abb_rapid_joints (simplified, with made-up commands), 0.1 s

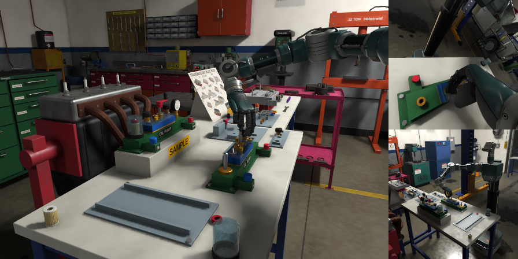R joints 94 51 -112 73 -49 90 61, 504 -271 105, 0 0 -100, -70 72 0, 20, tips 15 28 124, 25 62 125, 5 62 124, -10 43 56, -22 42 51. Torso joints 729. Base. Camera 268 651 392, 41 -87 -28, -91 -42 -1
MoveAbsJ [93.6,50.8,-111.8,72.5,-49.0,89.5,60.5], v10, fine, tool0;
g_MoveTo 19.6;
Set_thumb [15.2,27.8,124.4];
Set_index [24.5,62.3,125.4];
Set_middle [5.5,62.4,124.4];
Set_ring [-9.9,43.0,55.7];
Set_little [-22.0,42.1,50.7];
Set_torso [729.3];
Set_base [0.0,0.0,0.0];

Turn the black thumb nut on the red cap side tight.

MoveAbsJ [93.6,52.5,-111.6,73.9,-48.0,86.7,64.8], v80, fine, tool0;
g_MoveTo 4.7;
Set_thumb [19.1,57.8,113.2];
Set_index [21.1,46.3,119.5];
Set_middle [5.4,50.6,119.3];
Set_ring [-10.2,42.3,56.0];
Set_little [-21.6,42.2,50.8];
Set_base [0.0,0.1,0.0];
